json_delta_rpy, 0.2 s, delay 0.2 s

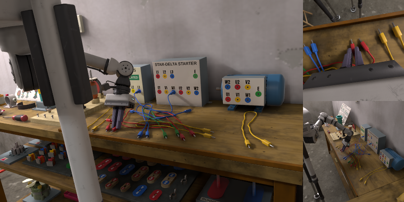R 549 -44 15, -49 10 -87, 20 98 0, 10. Base. Camera -287 -426 343, 93 26 -26, 24 -97 -11

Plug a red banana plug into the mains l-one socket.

{"arm": {"position": {"x": 0.0, "y": -0.2, "z": 11.6}, "rotation": {"roll": 0.0, "pitch": 0.1, "yaw": -2.2}, "grip": 0.00}}
